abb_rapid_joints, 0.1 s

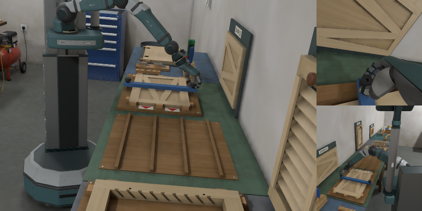R joints -57 66 68 6 28, 436 643 54, -17 25 -95, 82 58 1, 28, tips 17 25 124, 26 67 126, 7 67 124. Torso joints 692. Base. Camera 2093 -126 643, -88 31 -37, 30 95 8
MoveAbsJ [-57.4,65.6,67.7,5.8,28.1], vmax, fine, tool0;
g_MoveTo 27.6;
Set_thumb [17.5,24.5,124.5];
Set_index [25.5,66.7,126.2];
Set_middle [7.1,67.4,124.4];
Set_torso [692.0];
Set_base [0.0,0.0,0.0];

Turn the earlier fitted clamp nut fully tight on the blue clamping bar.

MoveAbsJ [-57.0,64.7,69.8,4.0,30.8], vmax, fine, tool0;
g_MoveTo 12.4;
Set_thumb [20.1,54.4,113.5];
Set_index [21.6,50.2,120.5];
Set_middle [6.0,53.6,119.6];
Set_base [-0.1,0.0,0.0];
